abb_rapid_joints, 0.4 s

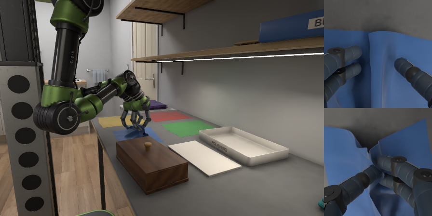R joints -36 -22 134 -24 -79 -145, 332 -89 865, 0 0 -100, -100 3 0, 0, tips 0 -4 145, 12 6 147, -12 7 145. L joints -37 -22 128 -22 -73 -145, 339 79 831, 0 0 -100, 100 -3 0, 39, tips 0 29 146, 12 -28 147, -12 -28 147. Torso joints 617. Base. Camera 24 -955 1147, 43 88 -20, 90 -43 1
T_ROB_R: MoveAbsJ [-36.5,-22.1,133.8,-23.8,-79.4,-144.5], vmax, fine, tool0;
T_ROB_R: g_MoveTo 0.0;
T_ROB_R: Set_thumb [0.0,-4.3,144.6];
T_ROB_R: Set_index [11.5,5.7,146.7];
T_ROB_R: Set_middle [-11.5,6.6,145.0];
T_ROB_L: MoveAbsJ [-36.6,-22.0,127.9,-22.5,-72.8,-144.9], vmax, fine, tool0;
T_ROB_L: g_MoveTo 39.4;
T_ROB_L: Set_thumb [0.0,28.7,145.6];
T_ROB_L: Set_index [11.5,-27.7,146.5];
T_ROB_L: Set_middle [-11.5,-27.9,146.7];
Set_torso [617.2];
Set_base [0.0,0.0,0.0];

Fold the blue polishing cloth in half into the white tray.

T_ROB_R: Set_thumb [0.0,18.6,130.6];
T_ROB_R: Set_index [11.5,-14.0,136.5];
T_ROB_R: Set_middle [-11.5,-7.9,138.2];
T_ROB_L: MoveAbsJ [-36.7,-22.3,126.2,-22.8,-70.8,-144.0], vmax, fine, tool0;
T_ROB_L: g_MoveTo 39.8;
T_ROB_L: Set_index [11.5,-27.8,146.5];
T_ROB_L: Set_middle [-11.5,-28.4,146.8];
Set_base [0.0,-0.2,0.0];
